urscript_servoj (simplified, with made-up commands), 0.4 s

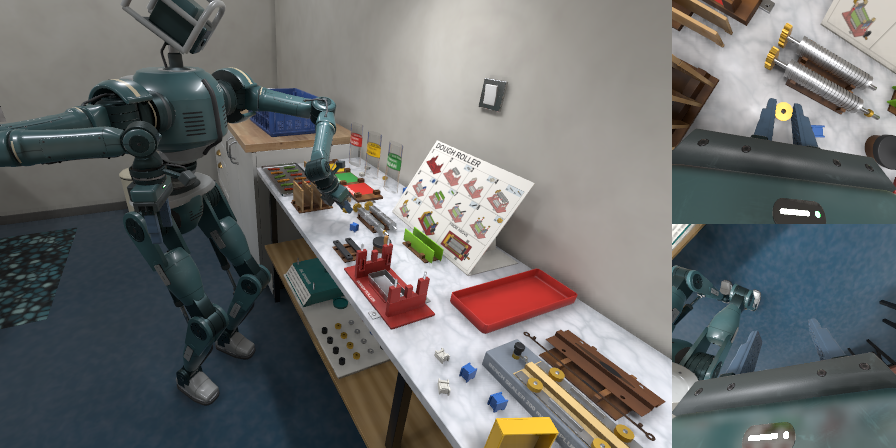R joints 94 96 -91 139 -88 91 12, 270 -346 179, 0 1 -100, 51 -86 -1, 66. L joints 83 25 -110 93 -123 96 -40, 502 201 56, 26 55 -79, 91 -42 1, 22. Torso joints 402. Base. Camera 908 -842 597, -34 81 -48, 91 41 4
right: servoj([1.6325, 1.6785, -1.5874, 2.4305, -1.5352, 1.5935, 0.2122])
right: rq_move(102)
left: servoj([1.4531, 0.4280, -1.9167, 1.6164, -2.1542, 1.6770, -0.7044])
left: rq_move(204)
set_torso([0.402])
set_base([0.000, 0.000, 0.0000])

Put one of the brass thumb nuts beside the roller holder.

left: servoj([1.4401, 0.4252, -1.9227, 1.6072, -2.1648, 1.6636, -0.7013])
left: rq_move(255)
set_base([0.000, 0.000, -0.0003])
